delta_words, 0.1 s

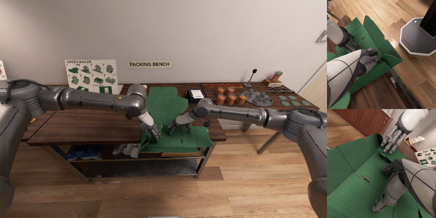R 100 588 447, -2 100 1, -100 -2 -3, 104, tips 9 -8 133, 25 112 135, 6 113 135, -12 114 131. L -132 506 386, -55 83 1, -83 -55 1, 40, tips 31 -105 101, 29 -155 104, 5 -169 107, -19 -156 105. Base. Camera 1385, 0 66 75, 100 0 0

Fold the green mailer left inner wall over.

R right 1 down 12 near 3 tipnear 1 tipright 1 close 1t501503501i500500500m500500502r500500500 L left 6 up 3 away 1 tipaway 0 close 2t500500500i500500500m500504504r500500499
